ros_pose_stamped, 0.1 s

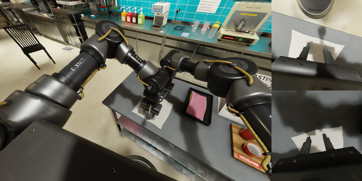R 598 1 53, 0 0 -100, -24 -97 0, 40. L 413 45 50, 0 0 -100, 16 99 0, 44. Base. Head 20 49. Camera 124 27 593, 62 23 -75, 34 -94 0
right_pose: {position: {x: 0.5983, y: 0.0006, z: 0.0531}, orientation: {x: -0.993, y: 0.122, z: -0.001, w: 0.002}}
right_gripper: {position: 0.0398}
left_pose: {position: {x: 0.4128, y: 0.0453, z: 0.0500}, orientation: {x: -0.082, y: -0.997, z: 0.001, w: 0.001}}
left_gripper: {position: 0.0439}
base: {forward: 0.0000, left: 0.0000, turn_left: 0.000}
head: {pan: 0.349, tilt: 0.851}

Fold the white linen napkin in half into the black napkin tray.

right_pose: {position: {x: 0.5975, y: 0.0035, z: 0.0518}, orientation: {x: -0.993, y: 0.122, z: 0.000, w: 0.002}}
left_pose: {position: {x: 0.4107, y: 0.0486, z: 0.0498}, orientation: {x: -0.108, y: -0.994, z: -0.003, w: 0.003}}
left_gripper: {position: 0.0409}
